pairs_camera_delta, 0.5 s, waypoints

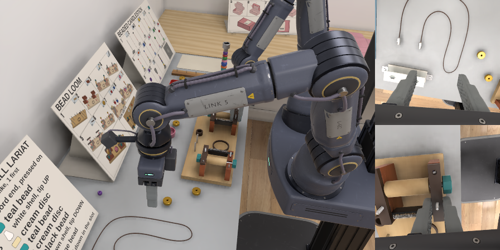R 172 -28 1233, -4 79 62, 98 15 -12, 15. L -72 142 758, -4 78 62, 7 -62 78, 59. Base. Camera 813, 4 -79 -62

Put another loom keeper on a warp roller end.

R: position x=+0 y=+0 z=+0 rotation rx=+0.1 ry=-0.5 rz=-0.1 grip=+10 | L: position x=+0 y=+0 z=+0 rotation rx=-0.4 ry=+0.1 rz=+0.3 | base forward=+0 left=+0 turn_left=+0.0
